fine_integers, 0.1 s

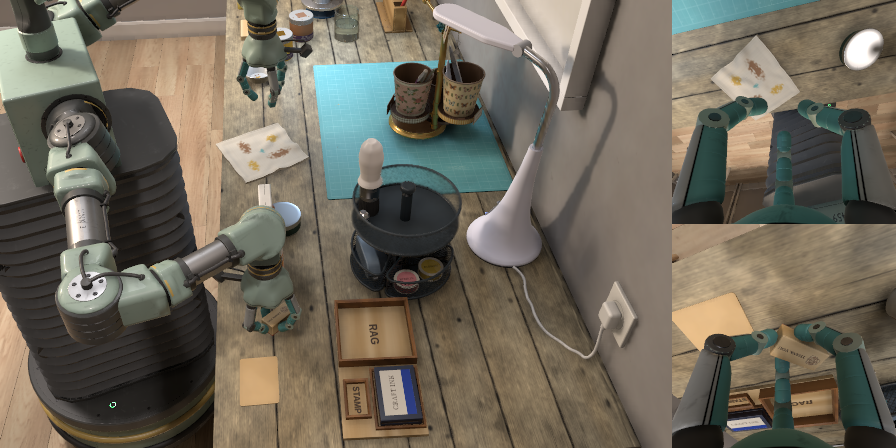R 266 -539 47, 0 0 -100, 91 42 0, 24, tips 0 -16 144, 20 9 146, -20 9 146. L 445 -78 226, 0 0 -100, 0 -100 0, 40, tips 0 26 147, 25 -14 147, -25 -14 147. Base. Camera 44 -1313 1065, 30 66 -69, 91 -42 0
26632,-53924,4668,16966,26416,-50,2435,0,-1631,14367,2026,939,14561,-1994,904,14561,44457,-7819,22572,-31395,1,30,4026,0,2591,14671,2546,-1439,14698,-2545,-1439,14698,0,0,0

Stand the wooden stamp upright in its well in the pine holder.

28157,-58073,8003,14725,27738,-42,961,0,-934,14069,-79,291,13623,83,247,13557,44456,-7798,22579,-31397,-1,29,2948,0,2091,14571,1946,-1139,14498,-1945,-1139,14498,0,7,2
